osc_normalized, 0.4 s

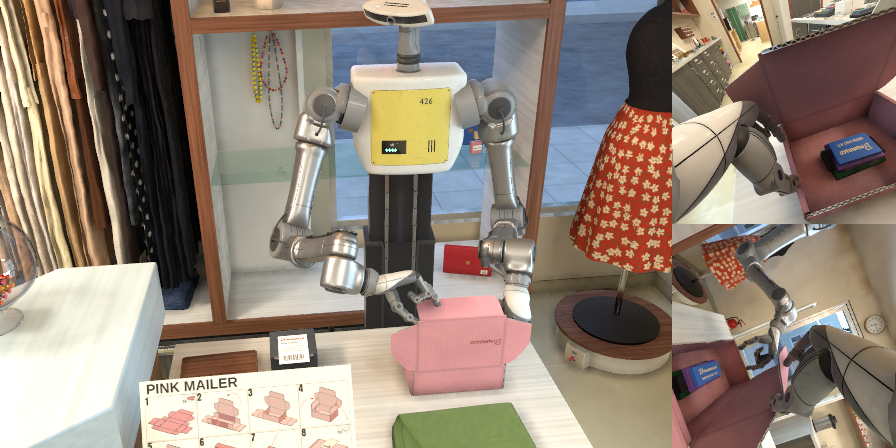R 552 -14 226, 27 61 -75, -50 75 43, 31, tips 14 20 134, 15 86 135, 6 47 76, -11 44 68. L 496 184 91, 2 -34 -94, -99 -12 2, 37, tips 13 -14 134, 17 -86 135, 7 -47 77, -11 -44 68. Base. Camera 1850 -230 1118, -89 1 -45, 2 100 -3

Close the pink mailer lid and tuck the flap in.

[-0.011, 0.019, -0.060, -0.255, -0.342, -0.063, 0.31, -0.001, -0.007, -0.003, 0.000, 0.000, 0.000, 0.000, 0.000, 0.000, 0.000, 0.000, 0.006, 0.000, 0.000, 0.000, 0.000, 0.000, 0.000, 0.34, 0.000, -0.011, -0.001, 0.001, 0.013, -0.002, 0.000, 0.000, 0.000, 0.000, 0.006, 0.007, 0.000, 0.000, 0.000]
